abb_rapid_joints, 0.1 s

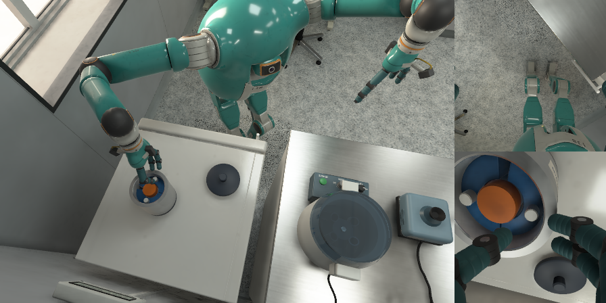R joints -39 80 75 112 -83 94 40, 305 -555 149, 21 -1 -98, -82 55 -18, 33, tips 0 -25 146, 12 23 146, -12 27 146. L joints 122 57 -59 88 -71 114 -24, 482 135 292, 0 0 -100, 0 -100 0, 126, tips 0 75 145, 12 -74 147, -12 -74 147. Torso joints 422. Base. Camera 682 -484 878, -39 21 -90, 52 85 -3
T_ROB_R: MoveAbsJ [-39.0,80.4,75.4,112.1,-83.0,93.6,39.9], vmax, fine, tool0;
T_ROB_R: g_MoveTo 33.1;
T_ROB_R: Set_thumb [0.0,-25.0,145.6];
T_ROB_R: Set_index [11.5,23.5,146.5];
T_ROB_R: Set_middle [-11.5,26.8,146.3];
T_ROB_L: MoveAbsJ [122.5,57.1,-58.8,88.5,-71.0,114.1,-24.4], vmax, fine, tool0;
T_ROB_L: g_MoveTo 126.1;
T_ROB_L: Set_thumb [0.0,75.1,145.5];
T_ROB_L: Set_index [11.5,-74.0,146.6];
T_ROB_L: Set_middle [-11.5,-74.0,146.6];
Set_torso [422.1];
Set_base [0.0,0.0,0.0];

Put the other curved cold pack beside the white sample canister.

T_ROB_R: MoveAbsJ [-40.1,86.0,74.4,109.3,-80.4,97.8,41.7], vmax, fine, tool0;
T_ROB_R: g_MoveTo 35.0;
T_ROB_R: Set_thumb [0.0,-25.4,145.6];
T_ROB_R: Set_index [11.5,27.3,146.4];
T_ROB_R: Set_middle [-11.5,25.4,146.4];
